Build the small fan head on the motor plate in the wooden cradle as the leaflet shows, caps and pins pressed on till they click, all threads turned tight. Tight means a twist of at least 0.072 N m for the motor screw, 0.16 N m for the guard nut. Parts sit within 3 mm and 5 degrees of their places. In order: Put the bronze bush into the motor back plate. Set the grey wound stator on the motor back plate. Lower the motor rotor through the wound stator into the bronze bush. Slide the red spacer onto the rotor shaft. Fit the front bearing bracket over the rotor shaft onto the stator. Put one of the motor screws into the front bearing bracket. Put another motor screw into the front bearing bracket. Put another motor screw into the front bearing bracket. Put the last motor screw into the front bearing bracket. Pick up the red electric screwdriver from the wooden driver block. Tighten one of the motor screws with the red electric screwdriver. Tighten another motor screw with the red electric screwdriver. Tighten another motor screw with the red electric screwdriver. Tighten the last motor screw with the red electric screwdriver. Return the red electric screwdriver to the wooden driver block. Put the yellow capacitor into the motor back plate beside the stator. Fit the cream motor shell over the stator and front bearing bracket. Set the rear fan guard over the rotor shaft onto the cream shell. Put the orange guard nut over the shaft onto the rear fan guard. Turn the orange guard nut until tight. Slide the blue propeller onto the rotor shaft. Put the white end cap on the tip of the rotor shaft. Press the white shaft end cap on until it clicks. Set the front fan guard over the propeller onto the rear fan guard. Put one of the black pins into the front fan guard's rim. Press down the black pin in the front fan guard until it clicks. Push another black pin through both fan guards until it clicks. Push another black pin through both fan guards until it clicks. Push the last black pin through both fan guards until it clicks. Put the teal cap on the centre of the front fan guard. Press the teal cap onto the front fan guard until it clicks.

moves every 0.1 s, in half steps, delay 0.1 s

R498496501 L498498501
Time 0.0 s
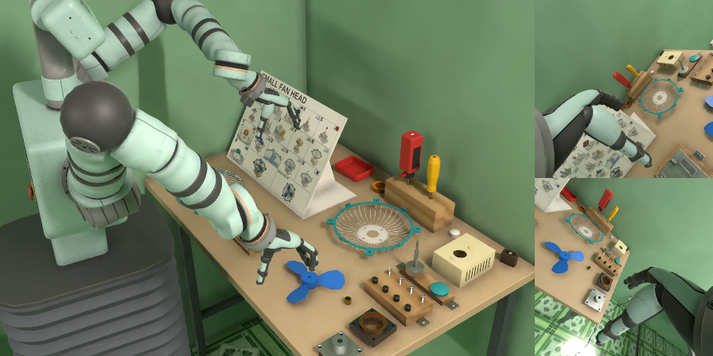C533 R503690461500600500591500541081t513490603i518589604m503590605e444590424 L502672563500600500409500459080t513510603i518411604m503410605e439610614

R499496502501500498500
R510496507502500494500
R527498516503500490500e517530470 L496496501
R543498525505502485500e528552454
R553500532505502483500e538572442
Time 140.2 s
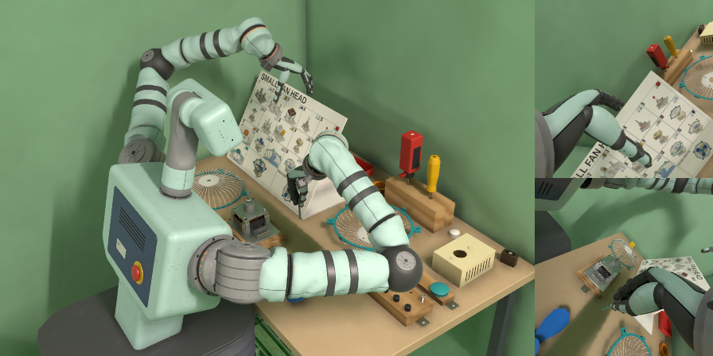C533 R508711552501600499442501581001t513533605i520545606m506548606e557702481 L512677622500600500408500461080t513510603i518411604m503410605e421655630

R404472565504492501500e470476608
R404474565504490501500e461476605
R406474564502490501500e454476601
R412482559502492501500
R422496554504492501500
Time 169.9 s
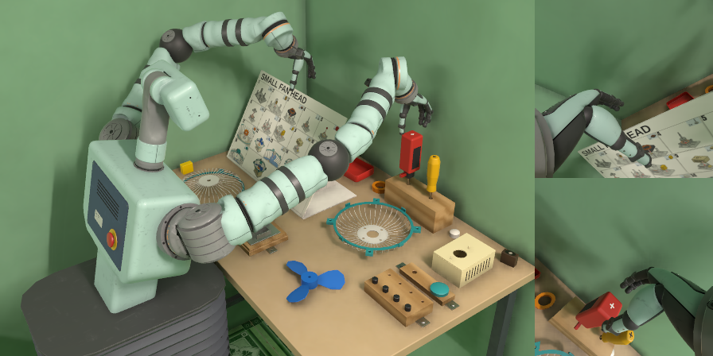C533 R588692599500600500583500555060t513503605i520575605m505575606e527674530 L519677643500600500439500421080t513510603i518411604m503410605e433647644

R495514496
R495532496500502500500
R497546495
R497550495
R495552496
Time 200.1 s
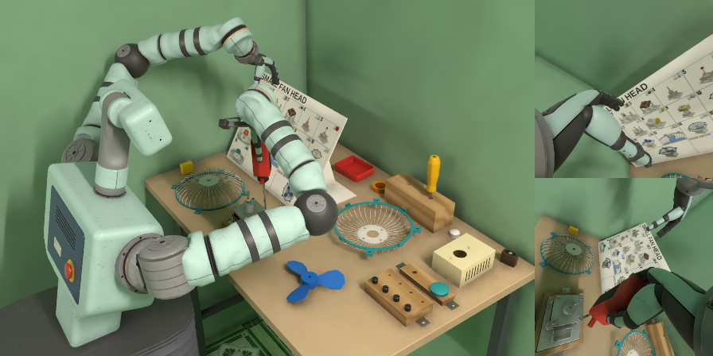C533 R491693575499600499516502599036t512514605i521562605m506563604e518682493 L493676634500600500440500420080t513510603i518411604m503410605e406649626

R498492499500486500500
R498488499500482500500
R499482498500482500500
R497478497
R497478497502496501500
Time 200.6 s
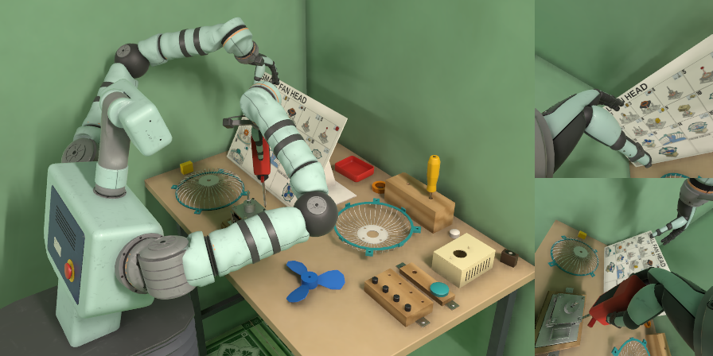C533 R491691575499600498503502600036t512514605i521562605m506563604e518682494 L493677634500600500440500420080t513510603i518411604m503410605e406649626

R499484498t504532490i498486497
R499492498500500500500
hold
hold
R499494498
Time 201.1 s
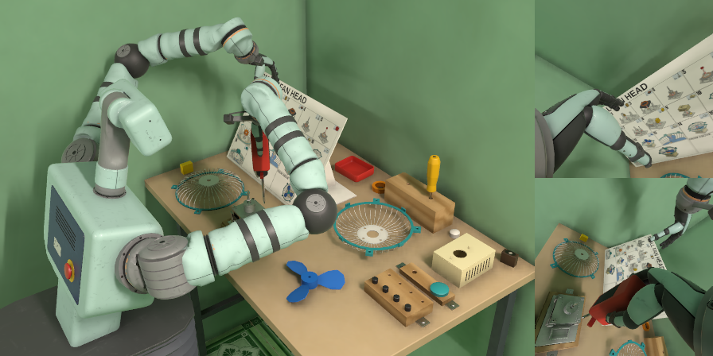C533 R490689575499600499502502600036t513514605i521563605m506563604e517681494 L493677634500600500440500420080t513510603i518411604m503410605e406649626

hold
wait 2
R499506498
R501514498498500501500
R501514498
R499510498
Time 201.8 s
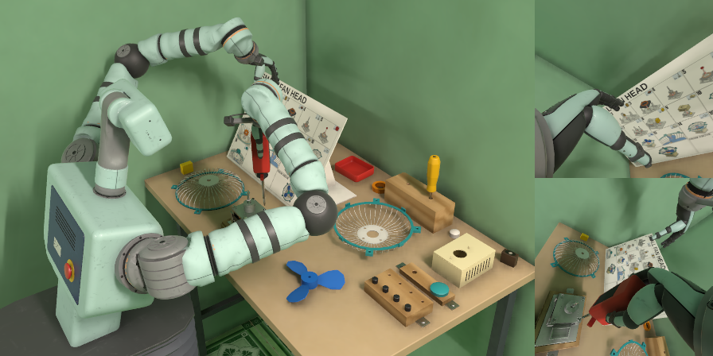C533 R491692575498600497502503600036t513514605i521563605m506563604e518683494 L493677634500600500440500420080t513510603i518411604m503410605e406649626

hold
hold
R499496498
hold
hold
hold
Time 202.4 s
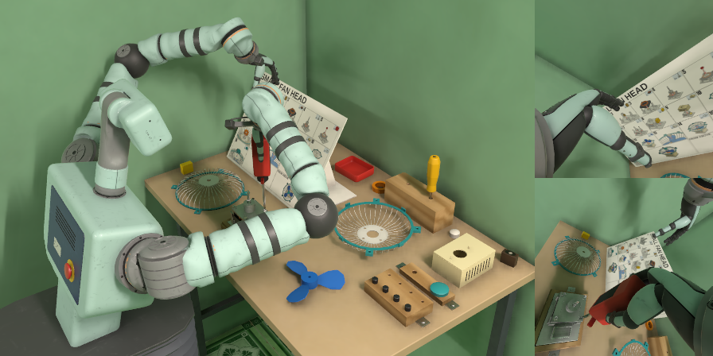C533 R491693575498600497502503600036t513514605i521563605m506563604e518684494 L493677634500600500440500420080t513510603i518411604m503410605e406649626

hold
R499498498
R499502498
R499502498
R499502498
R499504498
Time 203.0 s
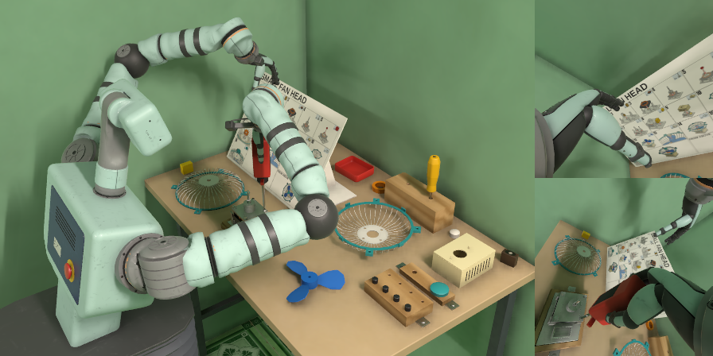C533 R491694575498600497502503600036t514514605i521563605m506562604e518684494 L493677634500600500440500420080t513510603i518411604m503410605e406649626

R499506498
hold
R501506498
hold
R501508498
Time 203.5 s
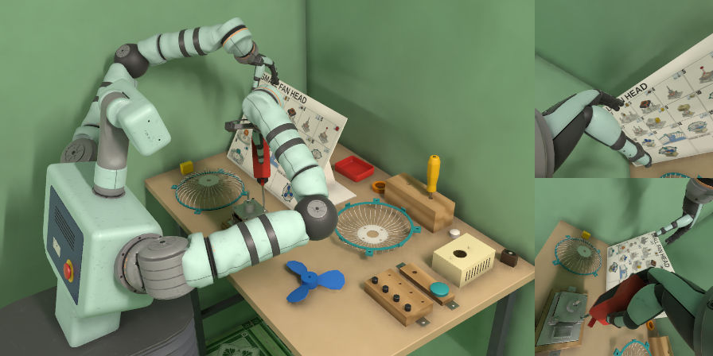C533 R491694575498600498502503600036t512514605i521562605m506563604e518685494 L493677634500600500440500420080t513510603i518411604m503410605e406650626

hold
R501506498t508531490m498482494
Rt511531490
Rt514531490i497487497
Rt516532490
